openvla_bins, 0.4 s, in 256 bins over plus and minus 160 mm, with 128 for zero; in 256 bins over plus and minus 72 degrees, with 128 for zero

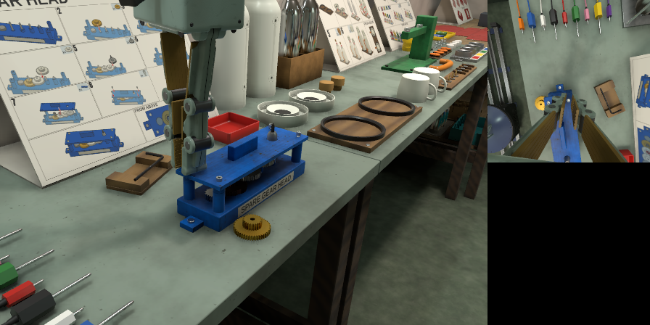R -73 -13 586, -4 91 42, -62 -35 70, 14. Base. Camera 331, 4 -91 -42

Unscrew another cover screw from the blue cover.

128 128 128 126 184 154 21 128 128 128
